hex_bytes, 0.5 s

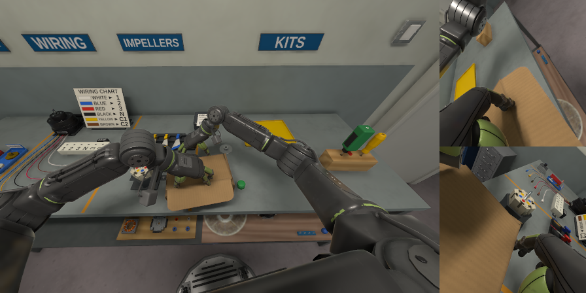R -105 495 415, 0 100 0, -99 0 -13, 96, tips 17 -10 123, 27 106 124, 6 104 125, -10 41 66, -21 39 60. L -90 430 247, -12 98 13, -97 -9 -22, 90, tips 14 3 125, 24 -100 126, 6 -102 126, -10 -40 64, -21 -39 58. Base. Head -12 46. Camera 568, 0 72 69, 100 0 0

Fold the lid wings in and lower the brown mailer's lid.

8108037F68008008000347E47F78017D677982B8008008008008008008008008008407FD8827C67268040007FE8887DE7FD7BC7EC8007B07F18007FE82F7F5800831800800800800800
